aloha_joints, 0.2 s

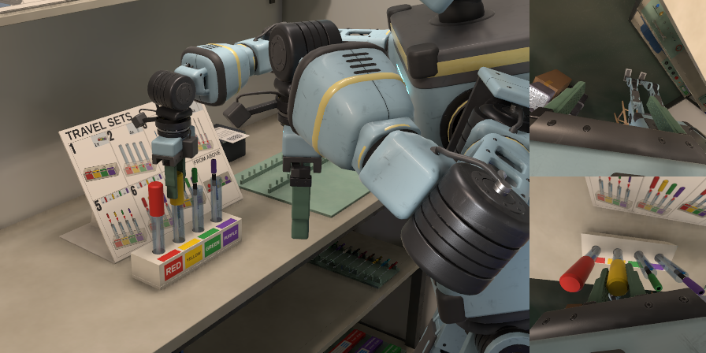R joints 97 30 -93 82 87 -84 66, 533 -170 177, 0 0 -100, -24 -97 0, 28. L joints 118 76 -76 134 -66 108 -117, 280 324 381, 0 0 -100, 0 -100 0, 110. Torso joints 502. Base. Camera 282 1205 807, 5 -92 -40, -100 -5 1
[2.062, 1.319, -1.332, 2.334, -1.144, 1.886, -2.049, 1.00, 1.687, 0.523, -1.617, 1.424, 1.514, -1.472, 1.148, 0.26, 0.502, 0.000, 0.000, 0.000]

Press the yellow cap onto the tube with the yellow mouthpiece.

[2.064, 1.319, -1.330, 2.334, -1.142, 1.888, -2.048, 1.00, 1.715, 0.522, -1.638, 1.426, 1.538, -1.469, 1.149, 0.00, 0.501, 0.000, 0.000, 0.000]
